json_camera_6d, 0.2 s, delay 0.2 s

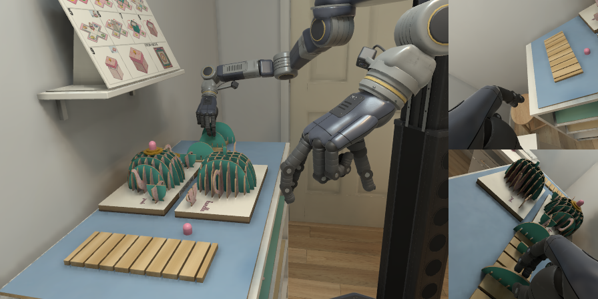R -46 -69 1318, 6 95 32, -15 32 -93, 13, tips 14 33 124, 24 60 126, 6 60 125, -10 41 66, -22 39 60. L 149 54 479, 6 94 32, 99 -9 7, 96, tips 15 12 123, 24 -105 125, 6 -106 126, -10 -40 66, -21 -39 60. Base. Camera 436, -6 -95 -32
{"right": {"position": [-0.046, -0.069, 1.318], "rotation": [0.987, -0.008, -0.161, -0.150, 0.324, -0.934], "gripper": 0.013, "thumb": [0.014, 0.033, 0.124], "index": [0.024, 0.060, 0.126], "middle": [0.006, 0.060, 0.125], "ring": [-0.010, 0.041, 0.066], "little": [-0.022, 0.039, 0.060]}, "left": {"position": [0.149, 0.054, 0.479], "rotation": [-0.096, -0.318, 0.943, 0.994, -0.086, 0.073], "gripper": 0.096, "thumb": [0.015, 0.012, 0.123], "index": [0.024, -0.105, 0.125], "middle": [0.006, -0.106, 0.126], "ring": [-0.010, -0.040, 0.066], "little": [-0.021, -0.039, 0.060]}, "base": [0.000, 0.000, 0.000]}

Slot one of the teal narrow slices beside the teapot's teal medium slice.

{"right": {"position": [-0.046, -0.068, 1.319], "rotation": [0.987, -0.008, -0.161, -0.150, 0.324, -0.934], "gripper": 0.000, "thumb": [0.015, 0.040, 0.123], "index": [0.022, 0.054, 0.124], "middle": [0.005, 0.054, 0.122], "ring": [-0.010, 0.041, 0.067], "little": [-0.022, 0.039, 0.060]}, "left": {"position": [0.149, 0.054, 0.479], "rotation": [-0.096, -0.319, 0.943, 0.994, -0.085, 0.073], "gripper": 0.096, "thumb": [0.015, 0.013, 0.123], "index": [0.024, -0.106, 0.125], "middle": [0.006, -0.106, 0.126], "ring": [-0.010, -0.040, 0.066], "little": [-0.020, -0.039, 0.060]}, "base": [0.000, 0.000, 0.000]}
